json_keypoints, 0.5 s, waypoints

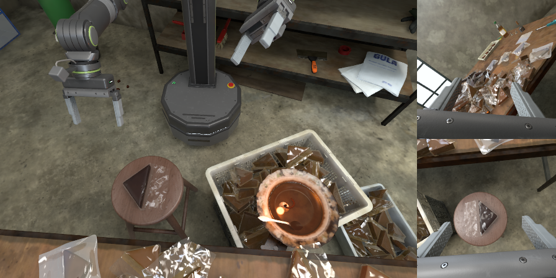R 653 -198 836, 48 0 -88, 0 -100 0, 110. L 598 185 1030, 92 -37 -13, -33 -56 -76, 77. Camera 996 133 1324, -52 -5 -85, -7 100 -1
{"right": {"points": [595.9, -198.1, 941.7, 653.5, -132.9, 836.6, 653.5, -262.9, 836.2]}, "left": {"points": [487.3, 228.8, 1046.1, 581.6, 157.5, 993.6, 613.9, 212.1, 1067.0]}}

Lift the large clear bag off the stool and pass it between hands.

{"right": {"points": [595.3, -198.4, 816.1, 652.9, -133.1, 711.0, 652.9, -263.1, 710.6]}, "left": {"points": [487.0, 229.1, 920.1, 581.4, 157.7, 867.6, 613.7, 212.4, 940.9]}}
